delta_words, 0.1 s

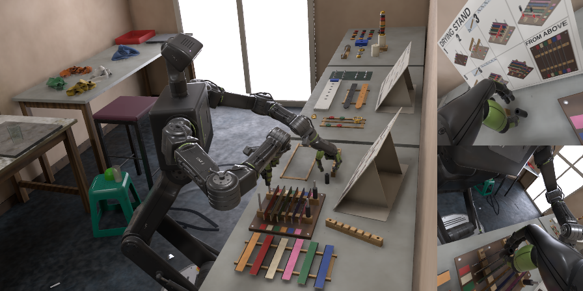R 67 862 1414, 0 100 0, -25 0 97, 9, tips 15 36 125, 24 61 126, 6 60 125, -10 42 56, -22 42 51. L 324 981 1620, 0 100 0, -99 0 13, 33, tips 15 -23 125, 24 -70 125, 7 -71 126, -10 -40 66, -22 -39 59. Base. Camera 1051, -6 45 89, 99 13 0

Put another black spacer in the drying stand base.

R left 32 down 6 near 1 ccw 8 close 9t501512497i499493498m500495499r500500500l501499500 L right 0t500500500i500500500m500500500r500500500l500500499 B500500500
